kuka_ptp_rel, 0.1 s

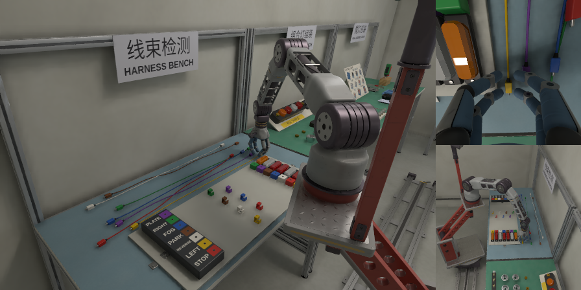R joints 57 67 80 -3 33 -33, 522 -547 830, -2 -2 -100, 93 -37 -1, 18, tips 18 -17 147, 18 17 146, -18 17 147, -18 -17 147. Torso joints 566. Base. Camera 236 792 1527, 32 -84 -44, -93 -38 3

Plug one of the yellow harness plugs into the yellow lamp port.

PTP_REL {A1 0.66, A2 0.28, A3 -1.38, A4 0.09, A5 1.08, A6 -0.76}
GRIP(18.6)
